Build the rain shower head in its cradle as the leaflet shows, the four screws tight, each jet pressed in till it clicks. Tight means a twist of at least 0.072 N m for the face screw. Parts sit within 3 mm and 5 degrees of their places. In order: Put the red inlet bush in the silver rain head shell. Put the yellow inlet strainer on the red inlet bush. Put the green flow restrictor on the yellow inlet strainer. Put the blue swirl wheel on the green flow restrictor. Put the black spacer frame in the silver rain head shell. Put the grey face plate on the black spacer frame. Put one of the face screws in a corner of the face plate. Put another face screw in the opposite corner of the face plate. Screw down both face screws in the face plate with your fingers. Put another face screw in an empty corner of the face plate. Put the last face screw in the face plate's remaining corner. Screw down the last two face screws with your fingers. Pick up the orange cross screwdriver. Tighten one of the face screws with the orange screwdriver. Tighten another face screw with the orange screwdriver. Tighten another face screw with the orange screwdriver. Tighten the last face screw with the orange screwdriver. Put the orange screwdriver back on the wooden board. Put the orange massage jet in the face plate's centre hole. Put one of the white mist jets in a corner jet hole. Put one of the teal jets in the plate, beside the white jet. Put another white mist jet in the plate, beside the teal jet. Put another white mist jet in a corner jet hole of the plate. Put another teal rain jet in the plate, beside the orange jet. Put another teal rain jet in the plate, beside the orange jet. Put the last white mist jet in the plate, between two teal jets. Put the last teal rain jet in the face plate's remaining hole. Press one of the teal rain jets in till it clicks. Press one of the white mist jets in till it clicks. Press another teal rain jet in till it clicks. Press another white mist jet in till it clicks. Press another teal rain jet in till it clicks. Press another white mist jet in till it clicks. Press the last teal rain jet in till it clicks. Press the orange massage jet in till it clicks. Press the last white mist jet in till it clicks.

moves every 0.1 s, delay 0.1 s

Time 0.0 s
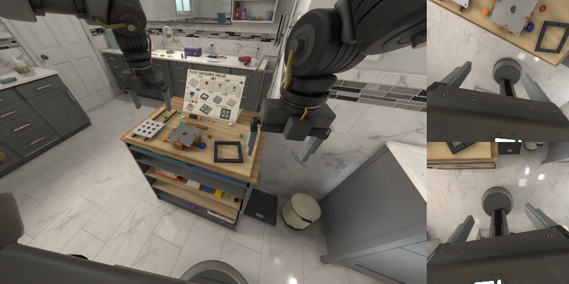C543 R533564305500600500599500484110e580470263 L442569366500600500599500484110e408493312 E509543

hold
B500500503
B500500510
B500500522
L498500500 B500500533
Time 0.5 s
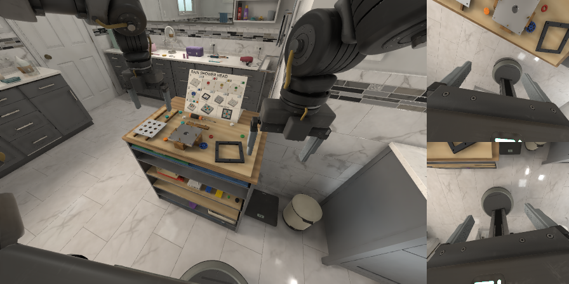C543 R533564305500600500599500484110e580470262 L441569366500600500599500484110e408493313 E509543

B500500543
L497500499 B500500552
R498500500 B500500560
B500500566
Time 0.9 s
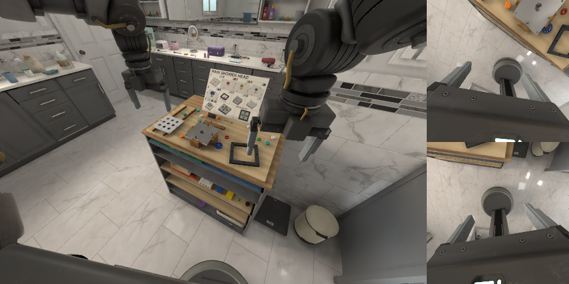C543 R533565305500600500599500484110e581470261 L441569366500600500599500484110e410493314 E509543

B500500572
B500500576
L499500499 B500500579
B500500581
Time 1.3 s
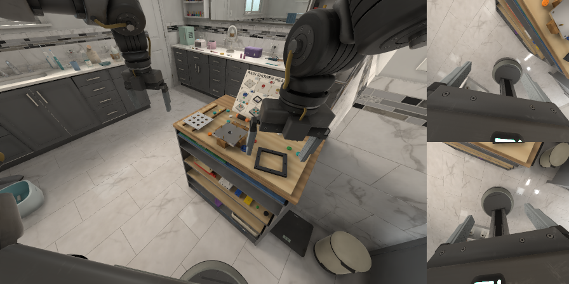C543 R533565306500600500599500484110e581470260 L441569366500600500599500484110e410493315 E509543

B500500580
B500500580
B500500576
B500500571
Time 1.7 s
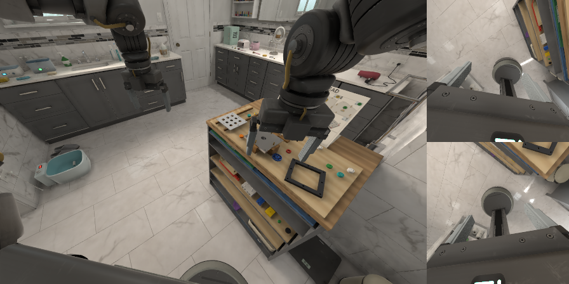C543 R533565306500600500599500484110e581470260 L441569366500600500599500484110e410493315 E509543

B500500565
B500500558
B500500550
L501500500 B500500541
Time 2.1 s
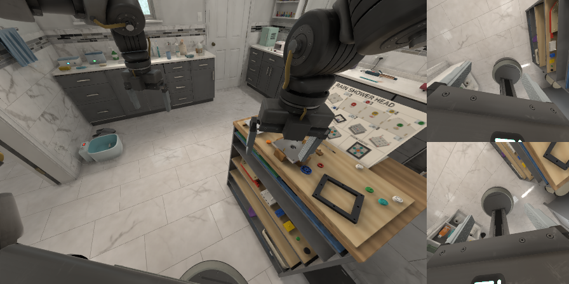C543 R533565306500600500599500484110e580470261 L441569366500600500599500484110e409493314 E509543

B500500531
L502499501 B500500520
R502500500 B500500509
L503500500 B503500502
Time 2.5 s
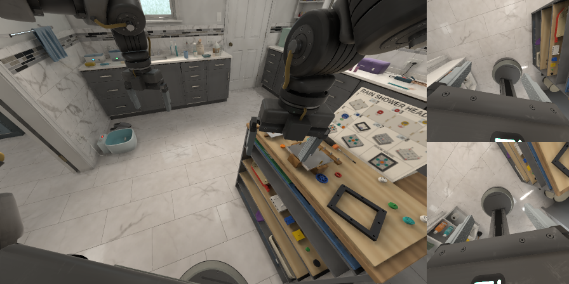C543 R533564306500600500599500484110e580470263 L441569366500600500599500484110e408493313 E509543

R502500499 B511500500
B520500500
B530500500
B538500500
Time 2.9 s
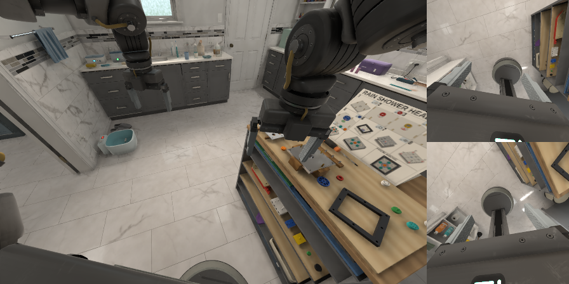C543 R533564306500600500599500484110e579470263 L442568366500600501599500484110e408493312 E509543

B546500500
B553500500
R501500501 B558500500
B563500500
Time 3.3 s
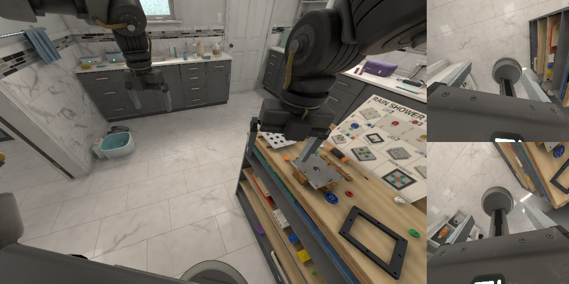C543 R533564305500600500599500484110e579470260 L442569366500600500599500484110e407493310 E509543

B566500500
B569500501
B570500501
B572500501
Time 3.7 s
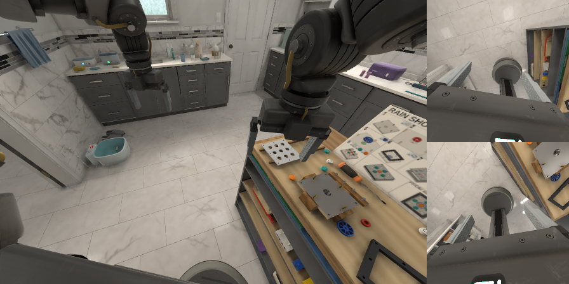C543 R533565305500600500599500484110e579470259 L442569366500600500599500484110e407493309 E509543

B570500500
L500500501 B566500500
B564500500
B559500501
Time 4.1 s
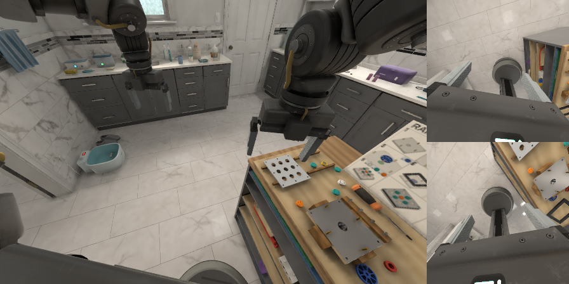C543 R533565305500600500599500484110e579470259 L442569366500600500599500484110e407493309 E509543

B552500500
B546500500
B539500500
B529500501
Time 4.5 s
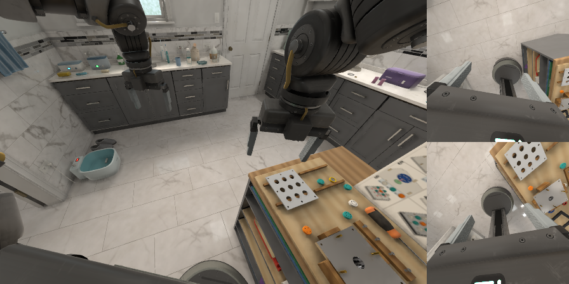C543 R533565305500600500599500484110e579470260 L442569366500600500599500484110e408493310 E509543

B520500500
B512500500
B504500498
B500500493
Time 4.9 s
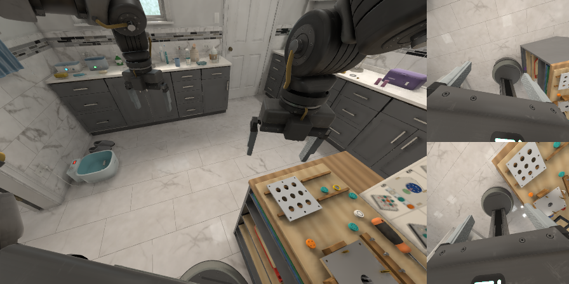C543 R533565305500600500599500484110e580470262 L442569366500600500599500484110e408493312 E509543

B499500484
B500500474
L503500501 B500500464
B500500456
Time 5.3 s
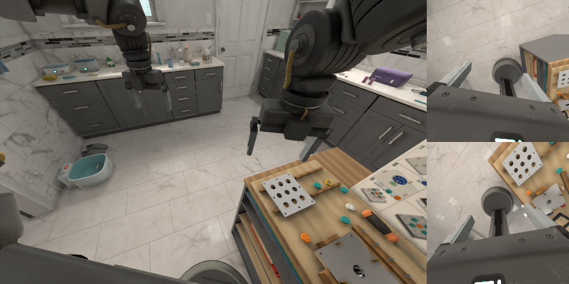C543 R533564305500600500599500484110e580470264 L442569366500600500599500484110e407493312 E509543

R502500500 L502500500 B500500448
B500500442
L501499499 B500500436
B500500429
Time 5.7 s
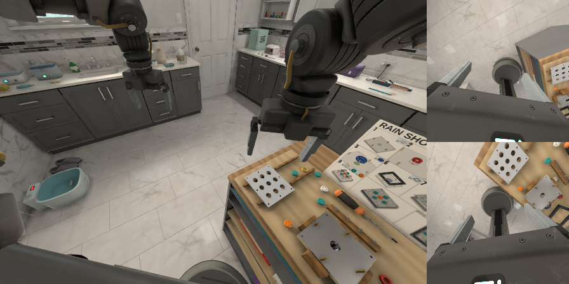C543 R533564305500600500599500484110e579470265 L442569366500600500599500484110e406493311 E509543

R501500500 B500500424
B500500423
R501500499 L501500500 B500500419
B500500417
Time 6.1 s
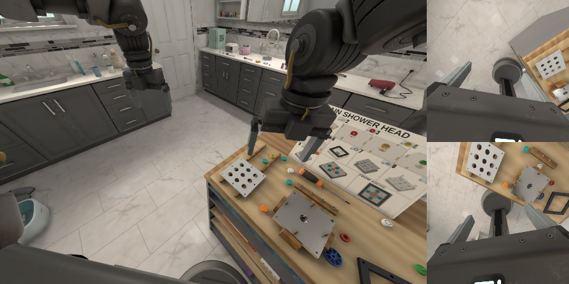C543 R533565305500600500599500484110e579470265 L442569366500600500599500484110e405493310 E509543

B500500416
B500500417
B500500419
B500500421
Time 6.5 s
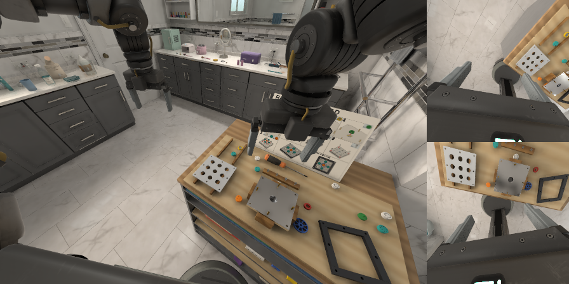C543 R533565305500600500599500484110e579470265 L442569366500600500599500484110e405493310 E509543

B500500426
B500500431
B500500436
B500500442
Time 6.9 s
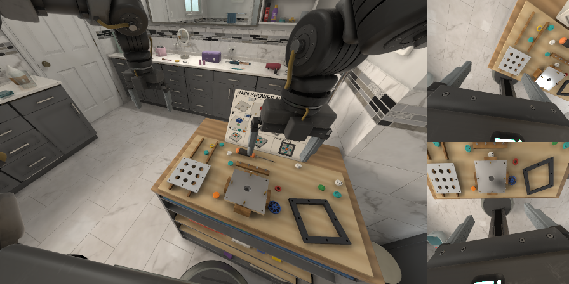C543 R533565305500600500599500484110e579470265 L442569366500600500599500484110e406493311 E509543

L499500499 B500500449
B500500458
B500500466
R498499500 L498500500 B500500474
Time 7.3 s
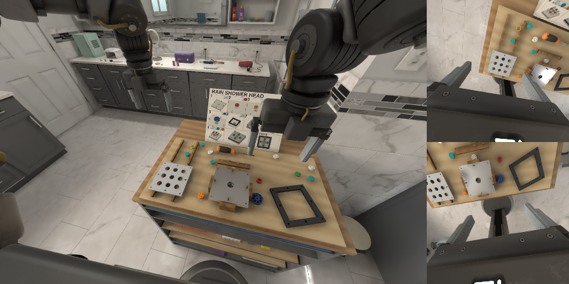C543 R533565305500600500599500484110e579470264 L442569366500600500599500484110e407493312 E509543

L498500500 B500500484
R498500500 L497500499 B500500493
L498500499
hold
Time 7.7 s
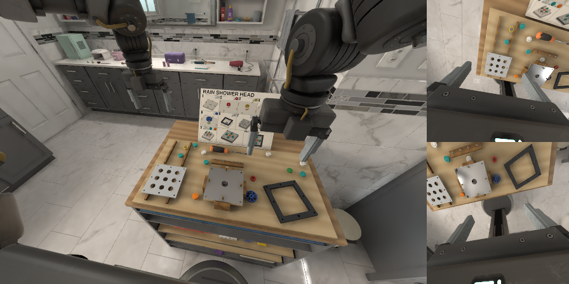C543 R533564305500600500599500484110e580470263 L441569366500600500599500484110e408493313 E509543

hold
hold
hold
R500498500 L500498500
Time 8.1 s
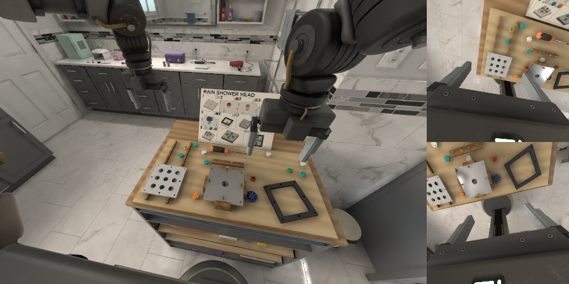C543 R533564305500600500599500484110e580470263 L442569366500600500599500484110e408493313 E509543

R500492500e500493500 L500492500e500492500
R500484500e500484500 L500484500e500484500
R500477499e500478499 L500476499e500477500
R500473499e500476497 L500472499e501475499
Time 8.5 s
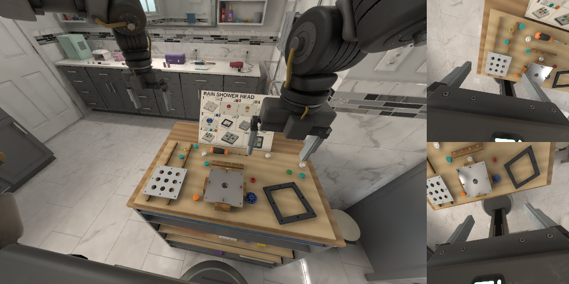C543 R533564305500600500599500484110e580471262 L442568366500600500599500484110e408494312 E509543

R500473499e500476498 L500473499e502475499
R500476500e500477500 L500476500e501477500
R500479500e500478501 L500479500e500478500
R500483501e500479503 L500483501e498480501
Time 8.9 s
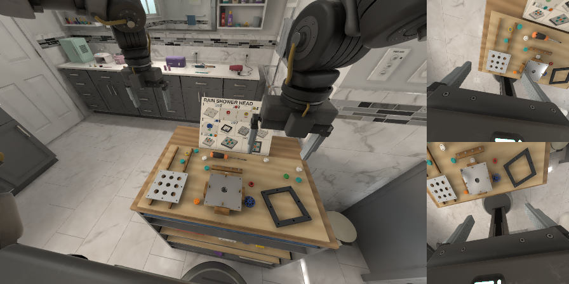C543 R533563305500600500599500484110e580471262 L441567366500600500599500484110e408494312 E509543

R500490500e500485504 L500490500e498487502
hold
hold
hold
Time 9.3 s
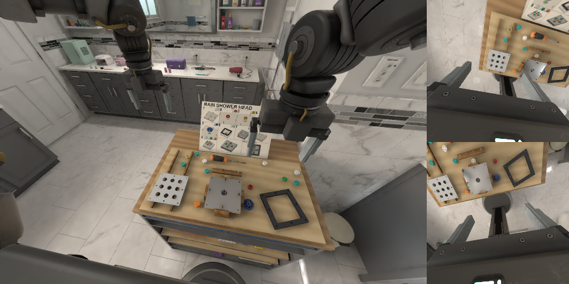C543 R533565305500600500599500484110e580470263 L442569366500600500599500484110e408493313 E509543

hold
hold
E497504
E484519
E469537
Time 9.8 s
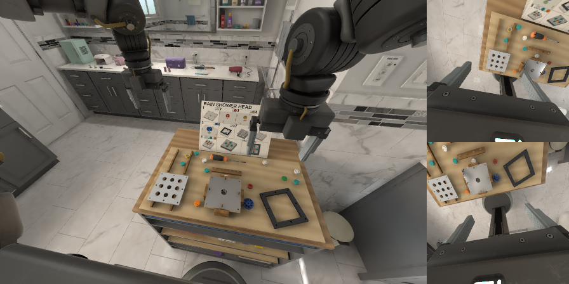C544 R532564306500600500599500485110e579470264 L441569366500600500599500485110e407493312 E509544

E461546
E469537
hold
hold
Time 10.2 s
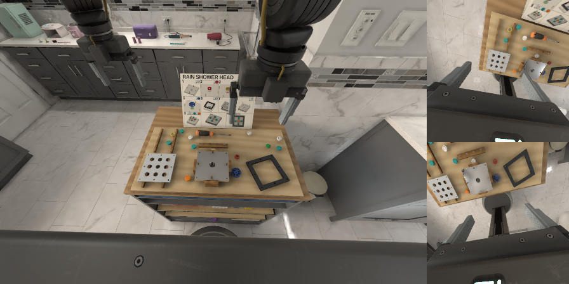C553 R521561312500600500600500498110e574466277 L422565359500600500600500498110e397490301 E501553

L500500500
hold
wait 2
R500502501500505500460e503504507 L502509502500505500460
R501505502500511500460e506508514 L503520505500511500460
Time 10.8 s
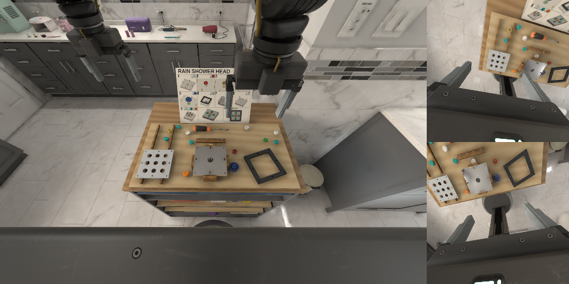C554 R520561313500600500600500500110e573466278 L420565358500600500600500500110e396490300 E500554

R501509505500519500460e505509516 L505534510500518500460
R501513507500525500460 L507543514500523500460
R500516508500531500460 L509550516500527500460e501530524
R500518508500536500468 L509553516500529500469e500537526
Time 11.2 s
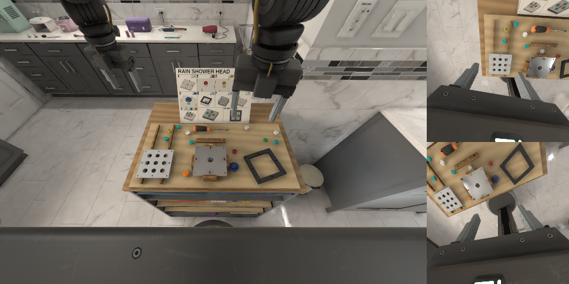C554 R520564314500600500597500475074e575470284 L422578361500600500597500477073e396495305 E500554

R501519508500539500500 L509554515500529500500e501540525
R501519508500541500500 L509554515501529500500e503542524
R502519508500541500500 L509554516501529500500e505542522
R501520508500541500500 L509554515500530500500e509542521
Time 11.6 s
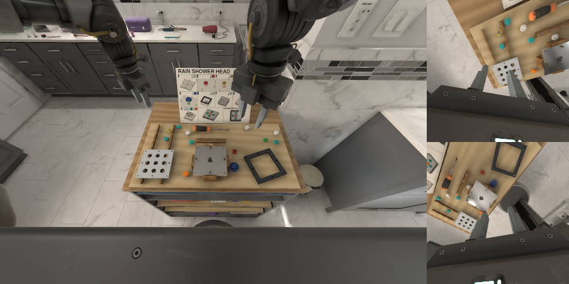C554 R521572318500600500571500429042e574474291 L426600368500600500580500440042e397511316 E500554

R501520509500540500500 L509553515500529500500e512541519
R501519509500540500500 L509554516501529500500e513542517
R501519509501541500500 L509554516501529500500e514544515
R501519508501541500500 L509553515500529500500e520543514
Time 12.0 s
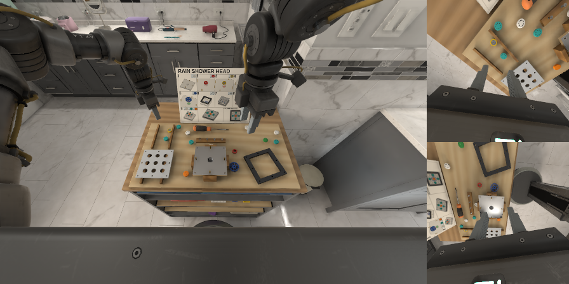C554 R521580321500600499520499402042e573479298 L430622374500600500548500412042e402529324 E500554

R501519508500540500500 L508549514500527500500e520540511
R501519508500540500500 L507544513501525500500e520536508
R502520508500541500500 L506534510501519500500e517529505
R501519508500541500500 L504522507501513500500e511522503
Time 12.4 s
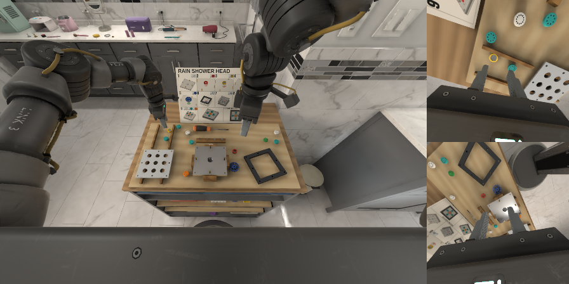C554 R521588325500600500463500407042e573485304 L433643380500600499511499401042e411546329 E500554

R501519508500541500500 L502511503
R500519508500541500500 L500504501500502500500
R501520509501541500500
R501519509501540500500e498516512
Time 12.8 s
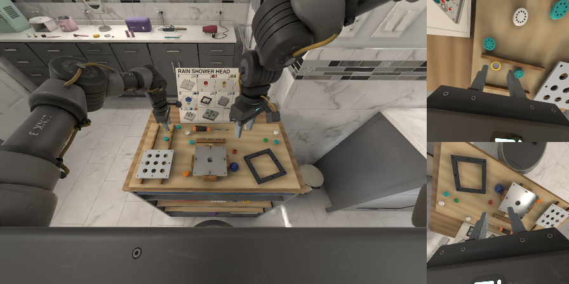C554 R522596328500600499418500443042e573493311 L434649382500600500499500400042e414552330 E500554

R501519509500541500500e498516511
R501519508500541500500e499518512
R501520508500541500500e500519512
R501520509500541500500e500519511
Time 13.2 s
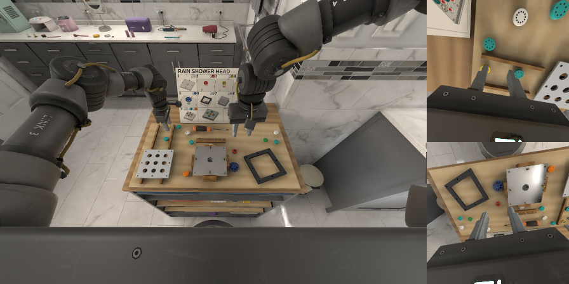C554 R522604332500600500400500498042e572500316 L434649382500600500499500400042e414552330 E500554

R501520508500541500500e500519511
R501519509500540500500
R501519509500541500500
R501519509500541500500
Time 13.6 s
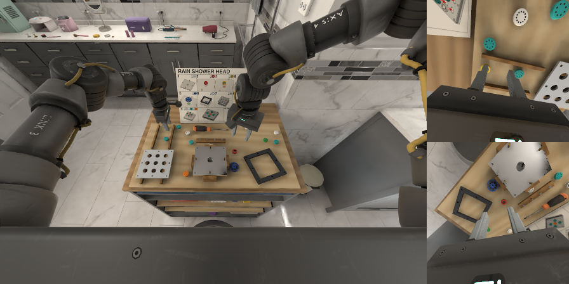C554 R523613336500600499415500553042e572508320 L434649382500600500499500400042e414552330 E500554

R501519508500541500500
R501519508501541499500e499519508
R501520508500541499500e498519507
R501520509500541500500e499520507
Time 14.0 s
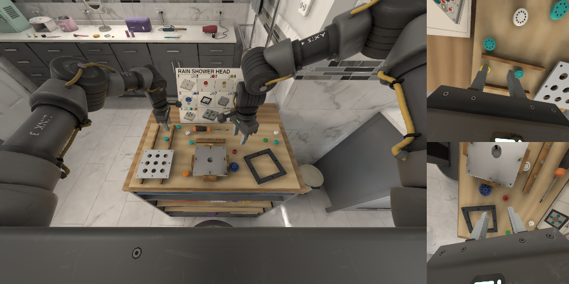C554 R523621339500600500459500591042e573517324 L434649382500600500499500400042e414552330 E500554

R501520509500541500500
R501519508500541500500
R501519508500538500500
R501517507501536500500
